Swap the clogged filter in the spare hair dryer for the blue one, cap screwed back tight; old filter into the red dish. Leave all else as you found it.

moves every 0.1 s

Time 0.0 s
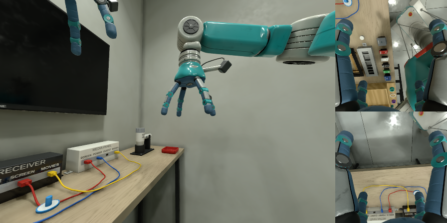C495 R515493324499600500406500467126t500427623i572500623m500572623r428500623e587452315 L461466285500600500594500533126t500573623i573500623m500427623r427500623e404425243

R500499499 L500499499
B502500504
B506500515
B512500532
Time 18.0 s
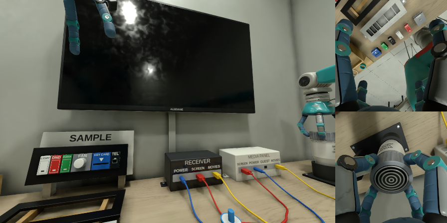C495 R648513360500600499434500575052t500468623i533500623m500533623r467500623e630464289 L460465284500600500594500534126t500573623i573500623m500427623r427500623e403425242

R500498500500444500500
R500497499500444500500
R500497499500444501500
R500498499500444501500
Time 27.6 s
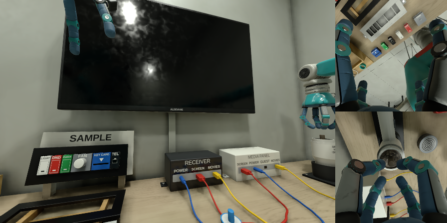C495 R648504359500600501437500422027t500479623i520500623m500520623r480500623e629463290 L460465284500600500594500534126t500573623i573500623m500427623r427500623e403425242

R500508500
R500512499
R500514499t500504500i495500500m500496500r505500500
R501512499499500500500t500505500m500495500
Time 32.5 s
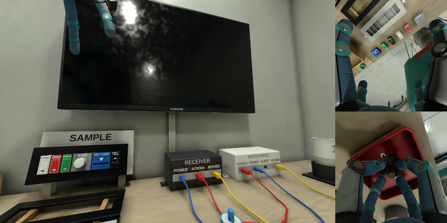C495 R685547323500600500414500450027t500480623i520500624m500520623r479500624e639467273 L460465284500600500594500534126t500573623i573500623m500427623r427500623e403425242

R499488499500492500500
R497478500500486500500
R490467500500483500500
R480462499500482501500
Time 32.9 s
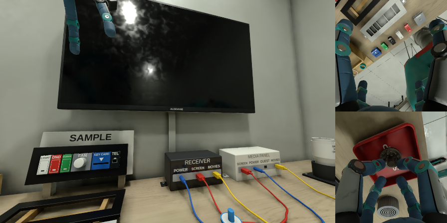C495 R683539323500600500424500435028t500479623i520500624m500521623r479500624e640464268 L460465284500600500594500534126t500573623i573500623m500427623r427500623e403425242

R466468498500482500500
R455479497500482500500
R449489498500483500500
R448496498500483501500e502497479
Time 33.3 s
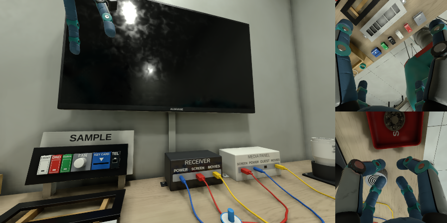C495 R666529322501600500444501417028t500479623i520500624m500521623r479500624e641459255 L460465284500600500594500534126t500573623i573500623m500427623r427500623e404425242

R447499498500482501500
R447500498500482501500
R447500497499483501500
R446499498499483501500
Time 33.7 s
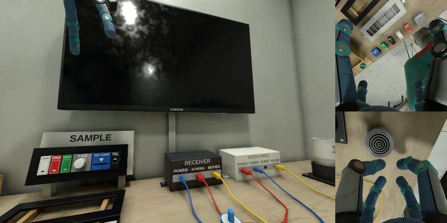C495 R646530321501600501464501407028t500479623i520500624m500521623r479500624e642458250 L460466284500600500594500534126t500573623i573500623m500427623r427500623e403426242

R446499498500483500500
R446499498500482501500
R447499498500482501500
R447499498500483501500
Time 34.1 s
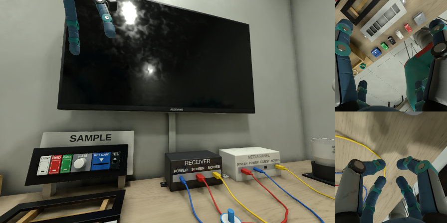C495 R620529320500600500493500400028t500479623i520500624m500521623r479500624e642458253 L460466284500600500594500534126t500573623i573500623m500427623r427500623e403425242

R448499498500483500500
R447499498500482500500
R447499497500483501500
R447499497500483501500
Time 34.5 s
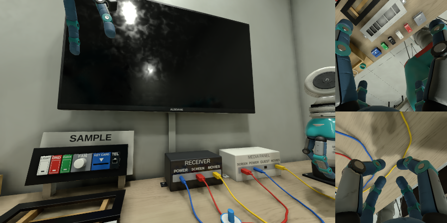C495 R597530319500600501519500402028t500479623i520500624m500521623r479500624e640459263 L460466284500600500594500534126t500573623i573500623m500427623r427500623e403425242

R447499498500482500500
R448499498500482500500
R448499498499483500500
R447499498500483501500e476505546
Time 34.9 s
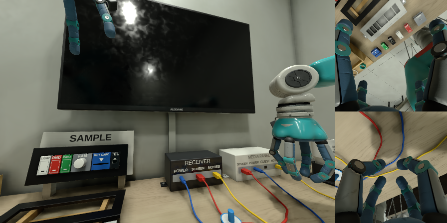C495 R574530318501600500544500410028t500479623i520500624m500521623r479500624e635462281 L460466284500600500594500534126t500573623i573500623m500427623r427500623e403425242

R447499498500483501500
R447499497500483500500
R447500497500483500500
R448501498500482501500
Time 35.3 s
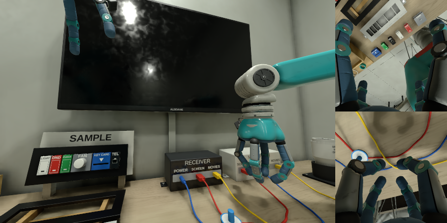C495 R554530317501600500563500422028t500479623i520500624m500521623r479500624e621464300 L460466284500600500594500534126t500573623i573500623m500427623r427500623e403425242

R451505498500482501500e457507536
R458510498500483500500e461505529
R473515498500483500500e473508519
R488515499500485501500
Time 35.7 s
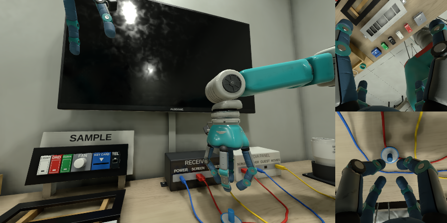C495 R534534316501600500583499444028t500479623i520500624m500521623r479500624e605467313 L460465284500600500594500534126t500573623i573500623m500427623r427500623e404425242

R497508499500491501500
hold
hold
hold
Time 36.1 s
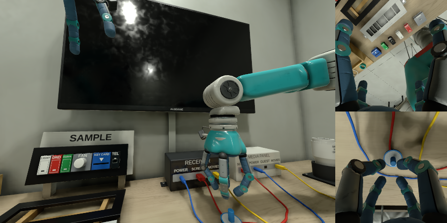C495 R533536316500600500587500451028t500479623i520500624m500521623r479500624e604469313 L460465284500600500594500534126t500573623i573500623m500427623r427500623e404425242

R502504498
R503509497
R504516495
R505520495t500505500i495500500m500495500r506500500
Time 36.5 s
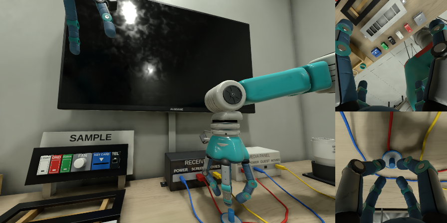C495 R534541315500600500587500451028t500479623i520500624m500521623r479500624e604471314 L460465284500600500594500534126t500573623i573500623m500427623r427500623e403425242

R504518496i494500500
R502513498t500505500i494500500m500494500r507500500
R500509499t500505500i494500499m500494500r507500499
R500506499t500505500i494500499m500494500r507500499
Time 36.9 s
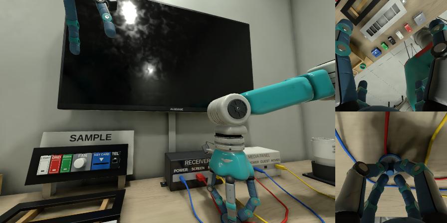C495 R534548314500600500587500451016t500485623i514500624m500515624r486500624e605475314 L460465284500600500594500534126t500573623i573500623m500427623r427500623e403425242

Rt500505500i494500500m500494500r507500500
R500500499t500505500i495500500m500494500r506500500
Rt500500499i500500499r500500499
Rt500504497i493500496m500493496r507500495
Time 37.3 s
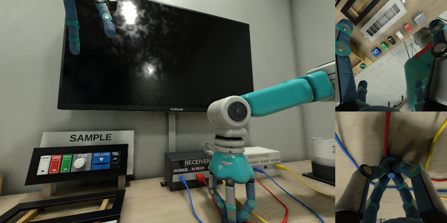C495 R534548314500600500587500451009t500489624i512500624m500511625r490500625e604475314 L460465284500600500594500534126t500573623i573500623m500427623r427500623e403425242

R501498500500501500500t500508495i488500493m500489492r512500492
R501490500500507500500t500511495i485500492m500486491r516500492
R501480500500513500500t500510495m500487492r514500492
R506467502500517500500
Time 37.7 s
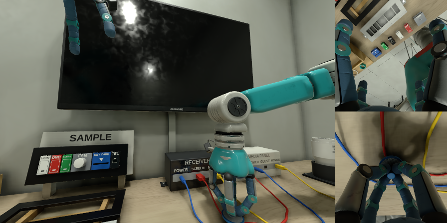C495 R535545314500600500582500442007t500489623i511500623m500510623r491500623e605473314 L460465284500600500594500534126t500573623i573500623m500427623r427500623e403425242

R514457504500517500500r514500492
R525457509500517500500
R535463513500517500500
R543472517500517499500e533484468
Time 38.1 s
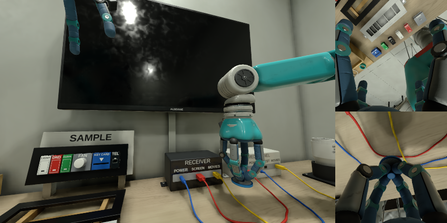C495 R545528318500600500564500423007t500489623i511500623m500510623r491500623e616465305 L460465284500600500594500534126t500573623i573500623m500427623r427500623e403425242

R548478518500517499500
R550482518500517500500
R550484518500517500500
R550484519500517499500
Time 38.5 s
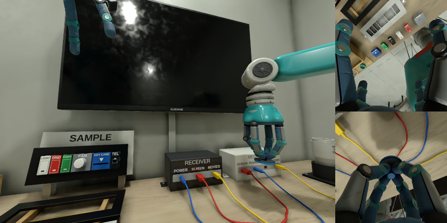C495 R565520326500600500543500410007t500489623i511500623m500510623r491500623e628461290 L460465284500600500594500534126t500573623i573500623m500427623r427500623e403425242

R550484519500517499500
R550484519500517500500
R550484519501517500500
R550484519500516499500
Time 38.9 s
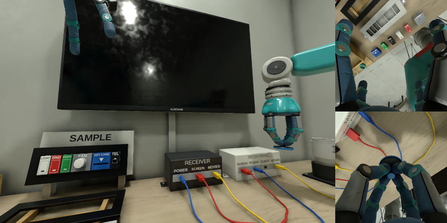C495 R587514335500600500518500402007t500489623i511500623m500510623r491500623e634461280 L460465284500600500594500534126t500573623i573500623m500427623r427500623e403425242

R549484519500516499500
R549484519500517499500
R550485519501517499500
R550487519501517500500
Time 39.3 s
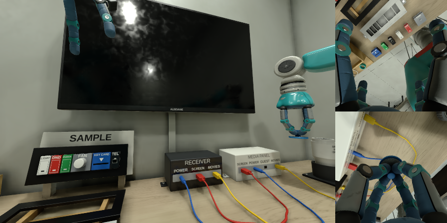C495 R606508343500600500496500400007t500489623i511500623m500510623r491500623e636460277 L460465284500600500594500534126t500573623i573500623m500427623r427500623e403425242

R551490519500517500500
R551493520500517499500
R551496520500517499500
R551499519500517499500e491503518
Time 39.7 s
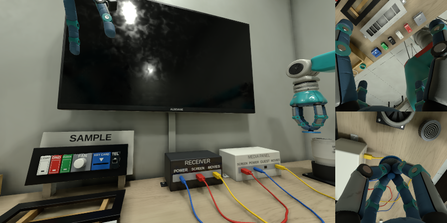C495 R630505353500600499468499405007t500489623i511500623m500510623r491500623e634462281 L460465284500600500594500534126t500573623i573500623m500427623r427500623e403425242

R548501518501517499500e489503521
R538500514501517499500e488502520
R526500509501516499500e491504517
R513499505501510499500e495503509
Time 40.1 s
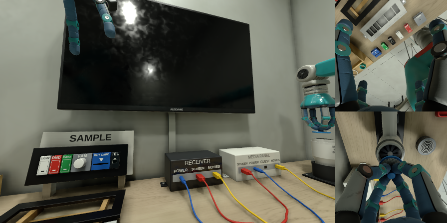C495 R646505359500600499448499414007t500489623i511500623m500510623r491500623e629463290 L460466284500600500594500534126t500573623i573500623m500427623r427500623e403425242

hold
Ri485499492m501487493r513499493
Ri485499492m501487493r513499493
Ri486499492m501487493r514499493
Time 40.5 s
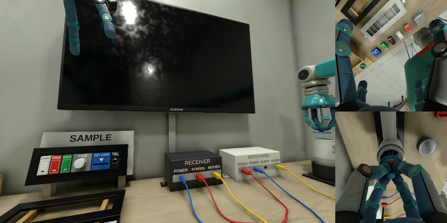C495 R648506360500600500444500417007t500489623i511500623m500510623r491500623e629463290 L460466284500600500594500534126t500573623i573500623m500427623r427500623e403425242

R501503499i486499492m501487493r514499492
R501507499i486499492m501487493r514499492
R501509499500500501500i486499492m501487493r514499492
R501508499i486499492m501487493r514499492
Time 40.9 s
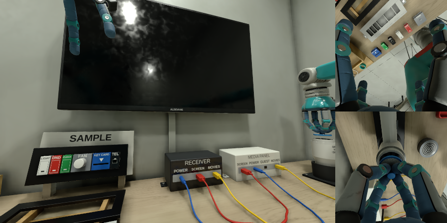C495 R648508360500600500444500417007t500489623i511500623m500510623r491500623e629464290 L460466284500600500594500534126t500573623i573500623m500427623r427500623e403425242

R501506499i486499492m501487493r514499492
R500505499i486499492m501487493r514499492
R500505499i486499492m501487493r514499492
R500505500i486499492m501487493r514499492
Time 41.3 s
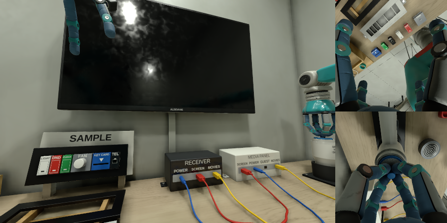C495 R648512360500600500444500417007t500489623i511500623m500510623r491500623e630465289 L460466284500600500594500534126t500573623i573500623m500427623r427500623e403425242

R501504500i486499492m501487493r514499492
R500503499i486499492m501487493r514499492
R500501499i486498492m501487493r514498492
Ri486498492m501487493r514498492
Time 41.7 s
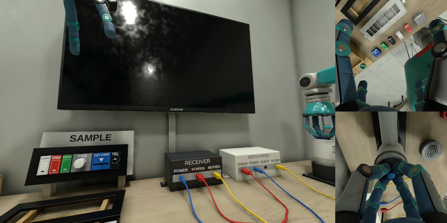C495 R648513360500600500444500417007t500489623i511500623m500510623r491500623e630465289 L460466284500600500594500534126t500573623i573500623m500427623r427500623e403425242

Ri486498492m501487493r514498492
Ri486498492m501487493r514498492
R500499499t500507496i489499494m501490495r511499494
Rt500502498i496500498m500497498r504500498
Rt500499500i501500500m500501500r499500500
Rt500498500i502500500m500502500r498500500
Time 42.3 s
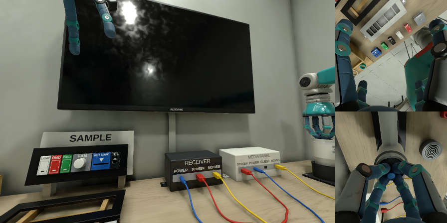C495 R648514360500600500444500417009t500488623i512500623m500511623r490500624e630465289 L460466284500600500594500534126t500573623i573500623m500427623r427500623e403425242

Rt500497500i503500500m500503500r497500500
Rt500496500i504500500m500504500r496500500
Rt500493500i508500500m500509500r491500500
Rt500494500
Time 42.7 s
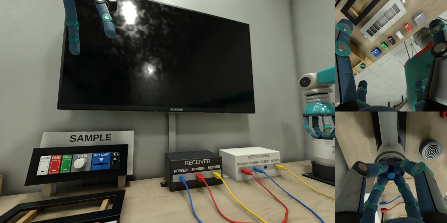C495 R648514360500600500444500417018t500484623i516500623m500515623r485500624e630465289 L460466284500600500594500534126t500573623i573500623m500427623r427500623e403425242

hold
Ri502500500
R501497499t500497500i503500500m500504500r496500500
R500490499500499500500t500488500i511500500m500511500r488500500
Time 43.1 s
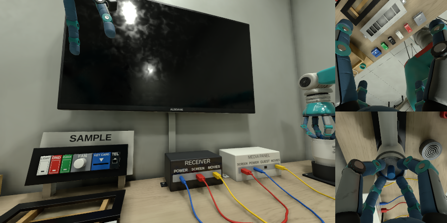C495 R648513360500600500444500417029t500479623i521500623m500521623r479500624e630465289 L460466284500600500594500534126t500573623i573500623m500427623r427500623e403425242

R500482497500497500500t500481500i519500500m500519500r481500500
R500478484500496500500t500480500i520500500m500520500r480500500
R501479469500496500500
R501487456500496500500t500494500
